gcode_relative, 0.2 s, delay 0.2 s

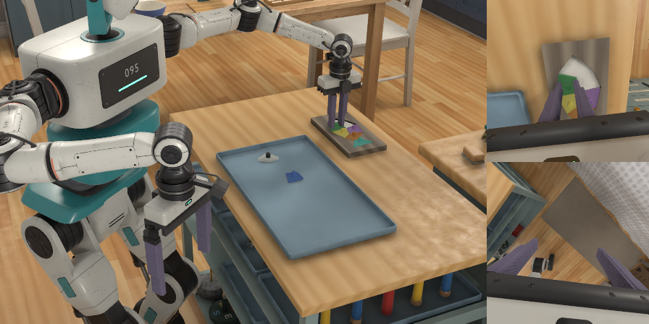R 524 -324 224, 0 0 -100, 0 -100 0, 128. L 373 670 33, 0 0 -100, 54 84 0, 24. Base. Camera 1145 -1077 1032, -46 72 -52, 84 54 -1

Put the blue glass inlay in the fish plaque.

T2 G91 G1 X0.6 Y-1.0 Z17.9 A0.0 B0.0 C-0.5 S23.9
